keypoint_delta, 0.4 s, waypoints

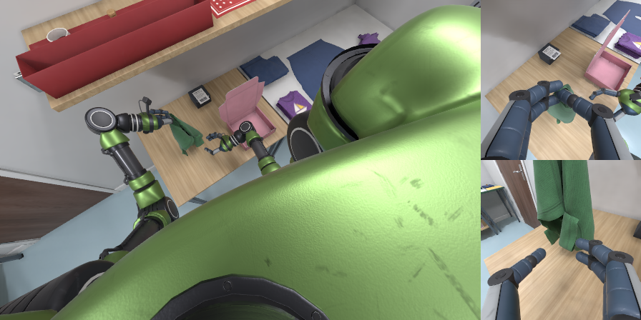R -175 810 361, -90 40 17, 18 0 98, 45, tips 0 -32 145, 12 31 147, -12 30 146. L -311 588 391, 19 71 68, 94 6 -32, 0, tips 0 2 140, 12 -6 144, -12 -6 144. Base. Camera 1800, 0 95 31, 100 0 0

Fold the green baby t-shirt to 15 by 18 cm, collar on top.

R480518504499502497500502505t500500500i500500500m500500500 L500500500t500488493i500512494m500513494 B500500500
